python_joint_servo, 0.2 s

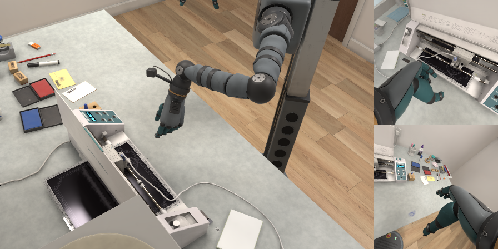R joints 140 10 -89 112 -77 88 -78, 318 60 443, 0 0 -100, 100 0 0, 96, tips 15 -12 123, 21 106 124, 4 106 125, -13 107 122, -28 104 102. L joints 54 85 -71 117 53 -79 148, 393 397 172, 40 -22 -89, 16 -94 31, 29, tips 15 -17 124, 15 -77 125, 6 -44 74, -10 -41 66, -21 -39 60. Torso joints 777. Camera 211 1345 1162, 6 -70 -71, -99 -15 6
right.servo_j([2.435, 0.170, -1.559, 1.951, -1.353, 1.535, -1.363])
right.gripper.move(0.096)
right.move_thumb(0.015, -0.012, 0.123)
right.move_index(0.021, 0.106, 0.124)
right.move_middle(0.004, 0.106, 0.125)
right.move_ring(-0.013, 0.107, 0.122)
right.move_little(-0.028, 0.104, 0.102)
left.servo_j([0.941, 1.490, -1.240, 2.044, 0.917, -1.374, 2.589])
left.gripper.move(0.029)
left.move_thumb(0.015, -0.017, 0.124)
left.move_index(0.015, -0.077, 0.125)
left.move_middle(0.006, -0.044, 0.074)
left.move_ring(-0.010, -0.041, 0.066)
left.move_little(-0.021, -0.039, 0.060)
torso.move(0.777)

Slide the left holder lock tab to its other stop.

finish()
